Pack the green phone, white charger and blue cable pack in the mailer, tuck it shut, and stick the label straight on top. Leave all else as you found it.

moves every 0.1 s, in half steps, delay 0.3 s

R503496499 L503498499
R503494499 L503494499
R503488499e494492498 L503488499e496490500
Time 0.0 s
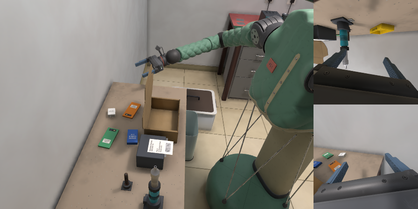C540 R482677538410523463461498592110e627671640 L517670318415528544450478416110e664722328

R503478499e494482498 L503478499e496480500
R503468499e494472498 L503470499e497472501
R502462501e494466498 L502462501e496464500
R502454501e494458500 L500454500e494458498
R503446499e490452503 L501448498e493456495
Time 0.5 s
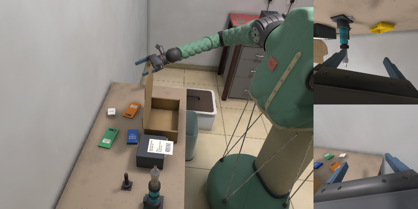C540 R482674538410523463461498592110e627669640 L517667318415528544450478416110e664720328

R503446499e490452503 L503448499e493456495
R503450499e493456502 L503452499e494456498
R503454499e494460498 L503456499e496458499
R503456499e494460498 L503456499e496458499
R502454501e494458498 L503454499e496458499
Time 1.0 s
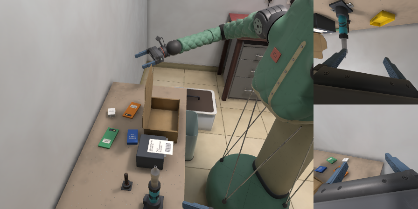C540 R482662538410523463461498592110e627657640 L517654318415528544450478416110e663709327

R502456501e494460498 L503458499e497458501
R503458499e494460498 L503458499e497458501
R503454499e494458498 L502454501e496456500
R503454499e494460498 L503456499e496456500
R503454499e494458498 L503454499e496456500
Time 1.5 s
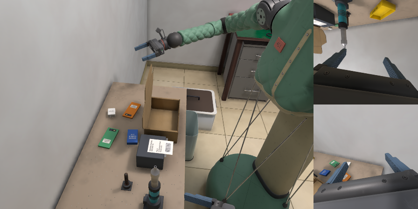C540 R482650538410523463461498592110e627646640 L517643318415528544450478416110e663698327

R503452499e494456500 L503454499e496456499
R502456501e494458500 L503456499e496458500
R502454501e494458498 L503456499e496458500
R504454500e494460498 L503456499e496458500
R504452500e494458500 L502454501e496456499
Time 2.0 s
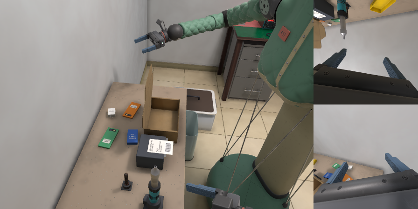C540 R482639538410523463461498592110e627634640 L517631318415528544450478416110e663686327

R503458499e494460498 L503458499e496458499
R503456499e492460499 L503456499e496458499
R503454499e492458499 L503454499e494458500
R503456499e494460498 L503456499e494458500
R503456499e494460498 L503458499e496458500
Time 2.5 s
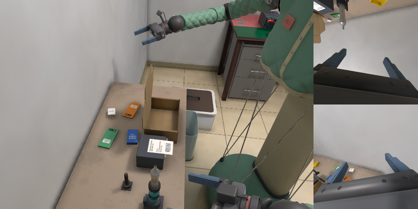C540 R482627538410523463461498592110e627623640 L517620318415528544450478416110e663675327

R503454499e494458498 L503456499e496456499
R503458499e495462496 L503460499e497458501
R502464501e498466495 L503464499e498460506
R504476501e498478495 L503478499e498472506
R504486500 L503486499e496486500
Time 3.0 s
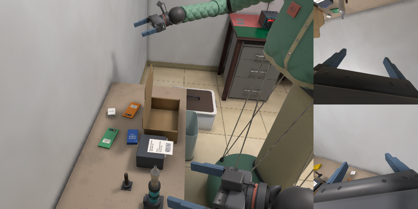C540 R482616538410523463461498592110e627612640 L517609318415528544450478416110e663663327

R503492499
hold
hold
hold
hold
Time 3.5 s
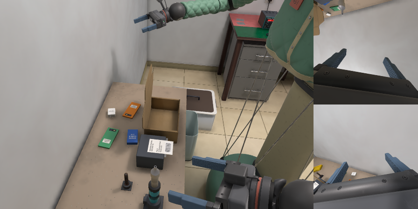C540 R482612538410523463461498592110e628606639 L517605318415528544450478416110e664657328

L493504512489504502465
L482514525477510504500
L467526541462518505500
L459534553447526505500
L456538558440532507500
L456540560437536508500
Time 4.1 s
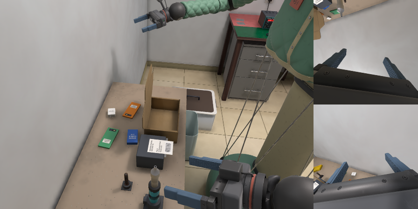C540 R482612538410523463461498592110e627606640 L514606321416531544447470420106e663657327

L460542560439540509500
R503498497500500500460 L462540560440542511500
R495506485498504493460 L461542562442544512500
R486516475496508483460 L461542564446546513500
R477524465492514469463e436550461 L462542560450546513500
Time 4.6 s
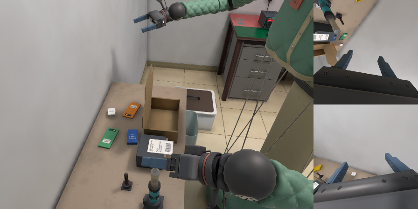C540 R481612538410523463461498592110e627606640 L502617336426550546433434465075e655648315

R475532458490520458500e430596426 L462542560455546513500
R480534452489526451500e415604410 L465542559455548513500
R486530452490532449500e399580412 L466542562456550515500
R492526454490538447500e392566407 L465542564458552516500
R497526456488544446500e390562396 L466544566458554516500
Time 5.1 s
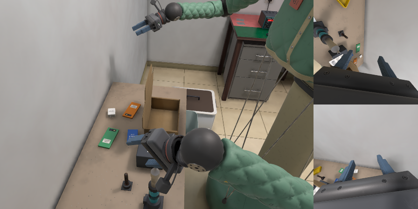C540 R477618531413540471472510596065e616618631 L491630353439565546441424529075e640640309

R500524455490548449500 L467544564459554517500
R503524454491552451500e388538391 L465546568460556515500
R503520452494556455500 L466544566463558514500
R503522452495558457500 L469544565465558512500
R505520453496554466500 L473540558472550513500
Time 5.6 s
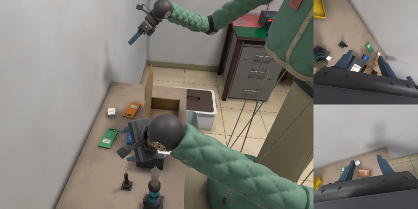C540 R474627519434575492516524596065e591636606 L481643371451575544479441578075e624636310

R503516458499546474500e437508418 L478532547479542509500
R503514463502540479500e428460475 L483526539482536508500
R500516460503542482500e407410520 L483526545482538508500
R493526457502546484500e396388527 L479532550480544507500
R488534453502548484500e400396503 L476534551479548509500
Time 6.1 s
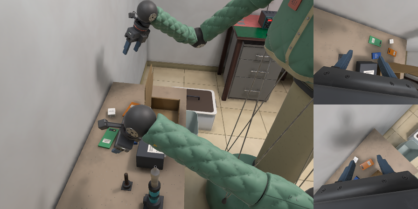C540 R473633507463592511562516576065e569642579 L472654385462583542522464591075e607633315

R481544443503550486500e414426467 L473542558477554509500
R471554435504548491500e428460436 L472546562477560509500
R464568433502540494500e439472430 L471546566479564509500
R459574439501530498500e443464437 L471548564480566507500
R456578451499522502500e445456447 L473548565483566506500
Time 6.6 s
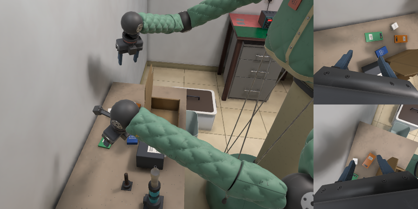C540 R470641493488596526592501540065e546619580 L466665399474588539564485576075e593630323

R454586459499514504500e459478444 L474548567485568505500
R456590470497506503500e480508439 L475548565487568506500
R461596472497502503500 L473548565488570504500
R469598482 L479542554491560501500
R478600485499498504500 L483536545496550500500
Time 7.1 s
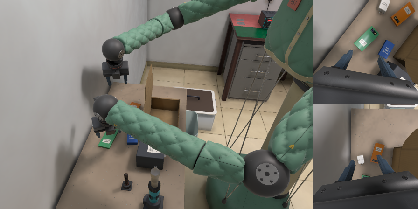C540 R459662478497595531599498514065e532610566 L457679417492594534597499526075e574625338

R490584492 L492532527497532501500
R499560497 L498526510
R503530499 L504518501
R503508499 L503504499500500500500
hold
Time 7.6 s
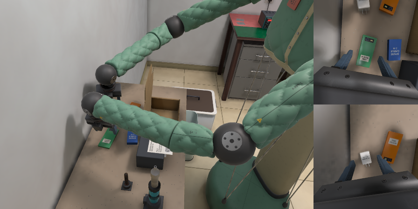C540 R451688473497595530599499513065e533618555 L451691431507596529597500476075e560621357

hold
hold
hold
L503496497
R505492498 L506494496
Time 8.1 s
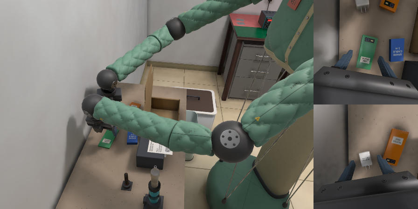C540 R450692474496595529599500513065e534619554 L451694431507596528597500475075e560621358

hold
L503494499
hold
hold
R503516499498498499500 L504510500
R505534498 L506522500
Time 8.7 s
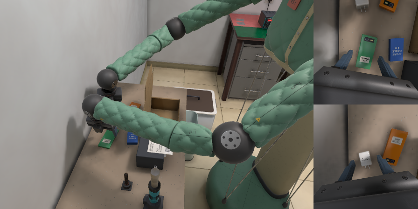C540 R451692473496595529599500513065e534619554 L452694431507596528597500475075e560621358

R507544498 L507530503
R504538500 L507530503
R503522499 L506528500
L504522500
L503512499
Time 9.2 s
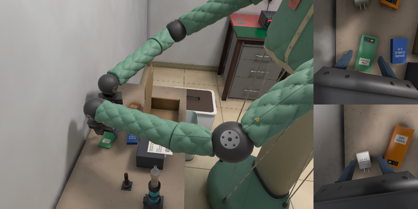C540 R451699473496596529599500514065e535621553 L452698431507596528597500475075e561623359

hold
hold
R503496499500500500468 L503498499500502500477
hold
hold
hold
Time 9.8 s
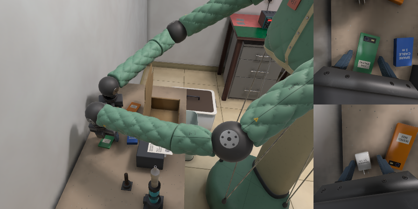C540 R451702473496596529599500514065e535623552 L453703431507596528597500475075e561625361

hold
hold
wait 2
R503480499 L503478499
R504462501500498500500 L503456497500498500500
R510454512498492499500 L511430483500492500500
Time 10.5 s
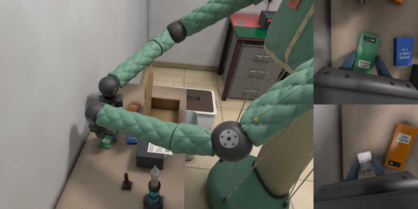C540 R451702473496596528599500514037e535623552 L453703431508596528597500474055e561625361

R522458526499482497500 L524418464498484499500
R537452548498470495500e505476566 L536416445496476500500
R549444562496462494500e513468589 L546426434494470500500e530490426
R554442572494456493500 L555438429494464498500e540492423
R560444572494452493500 L562444427494458498500
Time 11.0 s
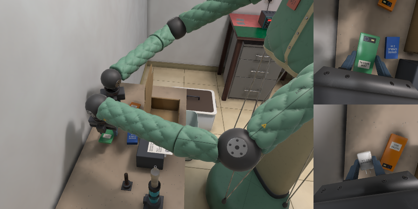C540 R455693477494596527597499524037e536620559 L456689426505596527599500483055e564623353

R563448571496450494500 L569452430494456500500
R566448568498448495500 L572456433494454500500
R572450564498448495500 L581464439496452500500
R577452562498446495500 L587472446497448503500
R582458555497444497500 L593480458497446503500
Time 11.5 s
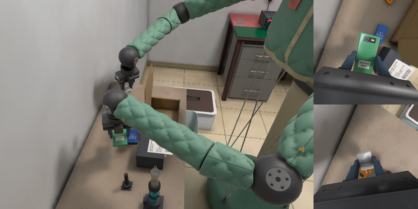C540 R470679496489597519578497562037e544610588 L471674408496598521598500519055e578622329

R588462549499442497500 L595486474499444504500
R595472536500440500500 L596494496500440504500
R601484521499440502500 L594502519502440505500
R604500503497442503500 L581510546503446503500
R605508489496442505500 L568518569503450503500
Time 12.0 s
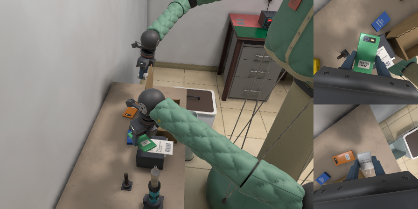C540 R491668511483598510537497593037e558596614 L495669398483598513577504564055e600625312

R601514483496444509500 L551520586505458504500
R596514483496450511500 L536520595505464504500
R582510488496460509500 L525518604506470502500
R559504492498474506500 L516516604504474501500
R529500496499486502500 L508516604504478501500
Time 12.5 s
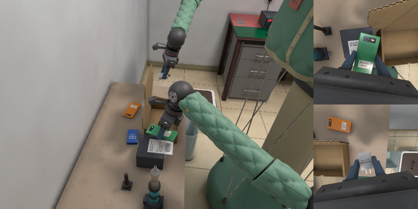C540 R518669511475597497485499599037e571589628 L513673414475597507540504592055e612638318

R510500497 L503516604503482503500
L499514603503484503500e469532591
L496512599504486501500e468526589
L497506576504490501500
L500502551503494503500
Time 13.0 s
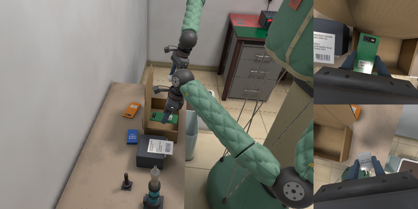C540 R528671509472596491468500595037e577587632 L515678443472596504519501598055e608652341

L501500524
hold
R503496497 L503496497500500500500
hold
L503500499
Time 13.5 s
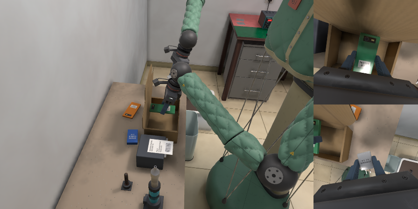C540 R528671509472596491468500595037e577587631 L514681458471595504512500599055e603657357

L500516500
L501538498
L501562498
L501578496
L501564498500500500500e508506507
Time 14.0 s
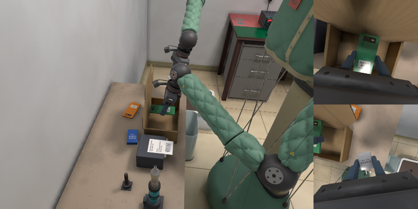C540 R528671509472596491468500595037e577587631 L514683458471596504512500599055e604657357

L501548498e502504507
L501530498e499502508
L503520499e499502508
L503508499
hold
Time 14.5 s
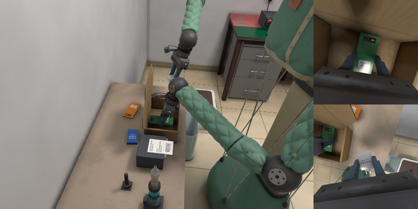C540 R528671509472596491468500595037e577587631 L514700458471596503512500599055e608660358

hold
hold
L503496499500500500510
L503496499500500500506
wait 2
L501488498
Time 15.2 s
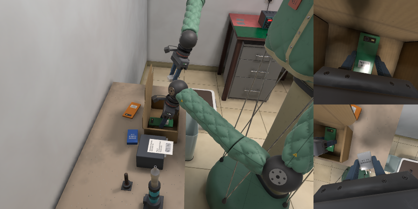C540 R528671509473596491468500595037e577587631 L514703458471596503512500599055e609660358

L501470498
L503446499
L503426499
L501418496
L500424489500502500500e469482492
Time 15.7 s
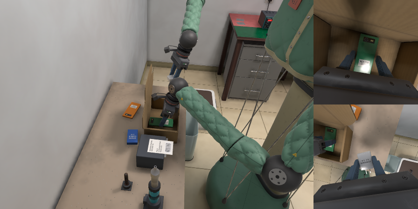C540 R528671509472596491468500595037e577587631 L514698458471596503512500599061e608660358

L498440467498508499540
L493452435496518499540
L485462411494528498540
L478470400495532496527
L473476398495534496500
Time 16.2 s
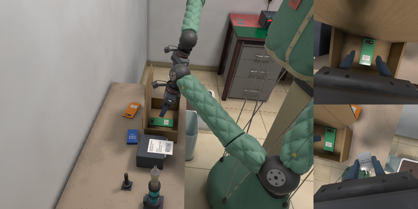C540 R528671509473596491468500595037e577587631 L513681453472596504516501599072e603656354

L469480401495534496500
L463482400495536496500
L458484407495538496500
L451484411497540497500
L442486416500542496500
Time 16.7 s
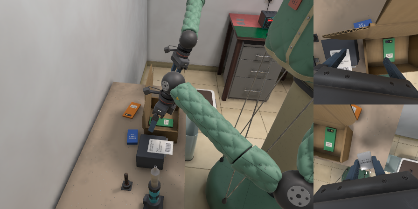C540 R528670509472596491468500595037e577587632 L506674427476597507546505589110e602643332

L430490426500546494500
L423494445500550494500
R499498491500502500500 L416500474502552494500
R494502476500506500500 L415506508504556495500
R487508455500514500500 L429516541506556496500
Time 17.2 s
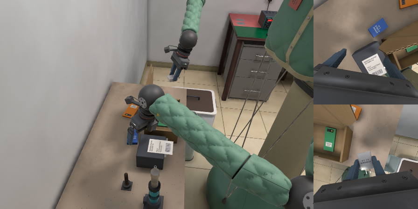C540 R528670509472596491468500595037e577587632 L489672405485598514577503564110e597629318

R481512431500522500500 L446526569507554498500
R476514416500530500500e432572414 L470536585506550500500
R476516407502534501500 L490542593506546502500
R474516405502536501500 L505546588505542504500
R476516412499534502500 L516550575504534506500
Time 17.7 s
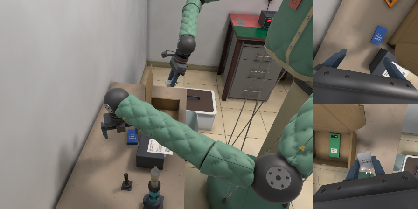C540 R524673498472596494480500598037e570595624 L470677414499597523598497518110e578623330

R480512424499528502500 L520550555504524506500
R487510444499518502500 L513544528501512503500
R492504465499510502500 L506530507500504500500
R497500486 L504512501
R501498496
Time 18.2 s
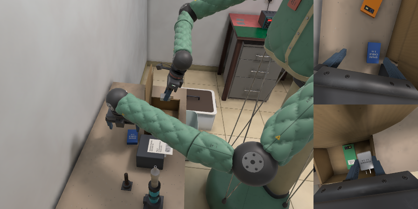C540 R517678476471596503510500600037e556614599 L472691433504597526599500486110e572627344

hold
hold
Le485482501
Le472460489
Le465448485
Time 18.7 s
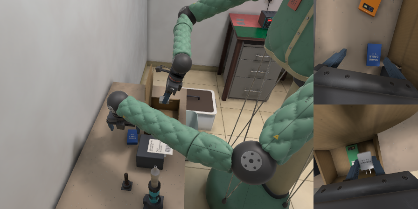C540 R516679473471596503512501599037e554617595 L472693434504597526599499486110e572629346

Le463444486
Le464444488
Le464444493
Le465444497
Le464442499
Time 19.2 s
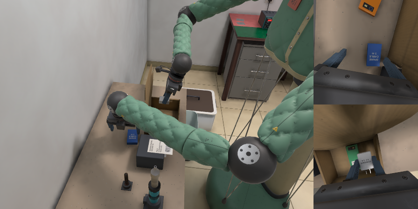C540 R516679473471596503512500599037e554617595 L472694434504597525599499486110e567619341

Le463444503
Le465446508
Le468450511
hold
L503498499
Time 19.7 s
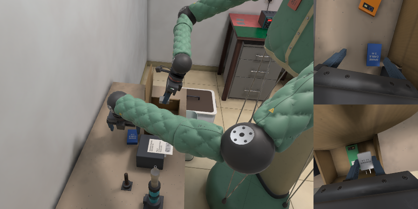C540 R516679473471596503512500599037e554617595 L472694434504597525599499486110e558602337

hold
hold
R503516499 L507508498501502503500e496506511
R503540499 L511520498
R503566499502500501500 L513528499
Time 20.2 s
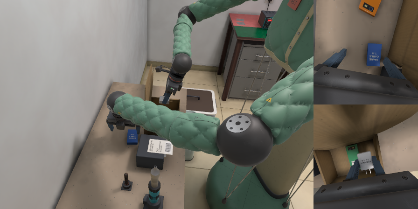C540 R516679473471596503512500599037e554617595 L472694434504597526599499486110e555595336

R501576498 L511530500
R501568498 L507528498
R503546499500498500500 L504522500
R503530499 L504512500
R502520501
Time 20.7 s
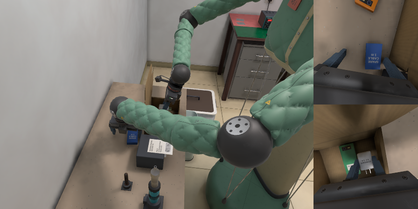C540 R516694473471596504512499599037e556621593 L474700434504597526599500485110e555597337

R503510499
hold
hold
L501498498500500500460
L501498498500500500460
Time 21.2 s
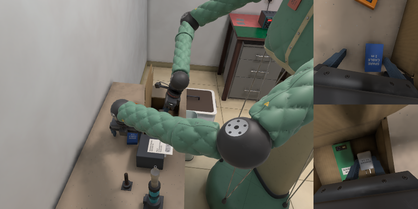C540 R516701473471596504511500599037e558624592 L474703434504597526599500485110e556599338

L503496499500500500460
L503496499500500500460
L503496499500500500471
hold
hold
hold
